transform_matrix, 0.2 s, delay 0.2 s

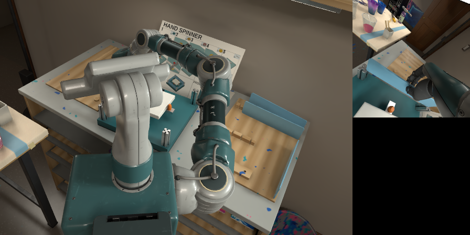R 705 44 1018, 4 4 -100, 53 84 6, 0, tips 15 38 124, 24 52 125, 6 52 125, -10 43 56, -22 42 51. Base. Camera -275 -7 1708, 72 -14 -68, -11 -99 9
matrix: -0.846 0.532 0.040 0.705 0.533 0.845 0.043 0.044 -0.011 0.058 -0.998 1.018; gripper: 0.000; thumb: 0.015 0.038 0.124; index: 0.024 0.052 0.125; middle: 0.006 0.052 0.125; ring: -0.010 0.043 0.056; little: -0.022 0.042 0.051
base: 0.000 0.000 0.000

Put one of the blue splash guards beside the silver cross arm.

matrix: -0.846 0.532 0.040 0.705 0.533 0.845 0.043 0.044 -0.011 0.058 -0.998 1.011; thumb: 0.016 0.051 0.119; index: 0.021 0.044 0.123; middle: 0.006 0.046 0.122; little: -0.021 0.041 0.051
